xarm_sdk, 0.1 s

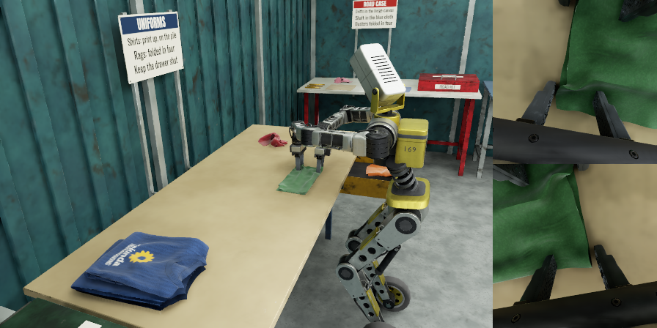R 350 -121 834, 7 3 -100, 2 -100 -3, 52. L 454 -119 834, -6 3 -100, -1 100 3, 52. Base. Camera -102 1711 1620, 40 -84 -37, -91 -41 -5
right.set_servo_cartesian([349.7, -121.4, 833.5, -178.5, -4.0, 0.8])
right.set_gripper_position(400)
left.set_servo_cartesian([453.8, -119.0, 833.8, 178.2, -3.6, -179.3])
left.set_gripper_position(399)
base.move(0.0, 0.0, 0.0)

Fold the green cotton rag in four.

right.set_servo_cartesian([350.7, -121.1, 827.5, -178.4, -4.0, 0.8])
right.set_gripper_position(399)
left.set_servo_cartesian([453.0, -119.3, 829.2, 178.4, -3.9, -179.3])
